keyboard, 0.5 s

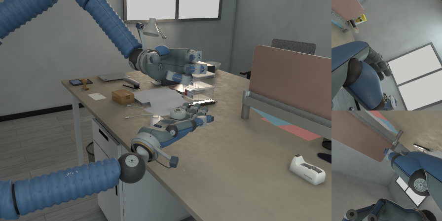R 75 276 895, 27 -86 44, 43 52 74, 45, tips 92 165 119, 46 229 154, 8 245 163, -30 231 155. L 21 170 788, -12 -15 -98, -99 -6 13, 63, tips 26 -30 198, 42 -119 200, 11 -120 200, -18 -65 107. Camera 625, 1 37 93, 100 -2 0

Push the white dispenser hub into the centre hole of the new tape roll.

R> x1 middle 0 -2 1 ring 0 1 0 L> d18 f5 w14 k15 q4 j14
